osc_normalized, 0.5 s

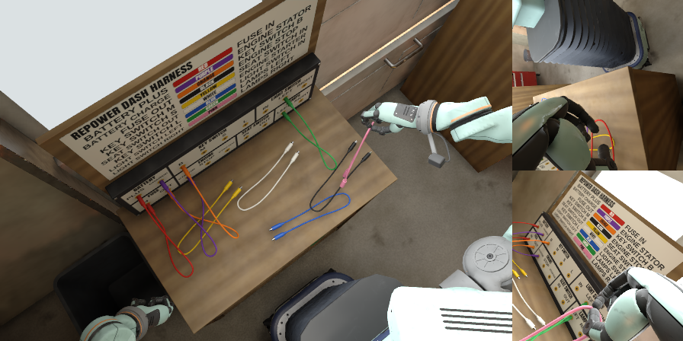R 446 -251 274, 26 21 -94, 85 41 32, 0, tips 15 32 91, 16 45 92, 5 37 55. L 444 343 144, 60 3 -80, 52 74 42, 10, tips 14 -23 90, 14 -56 91, 5 -36 63. Base. Camera 302 155 1075, 25 -18 -95, -59 -81 0

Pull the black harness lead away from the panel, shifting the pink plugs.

[0.537, -0.186, -0.015, 0.037, -0.213, -0.173, 0.99, 0.005, 0.020, -0.015, 0.005, -0.015, -0.009, 0.000, 0.007, -0.008, 0.001, -0.002, 0.000, 0.000, 0.000, 0.000, 0.74, 0.000, 0.000, 0.000, 0.000, 0.000, 0.000, 0.000, 0.000, 0.000, 0.000, 0.000, 0.000]
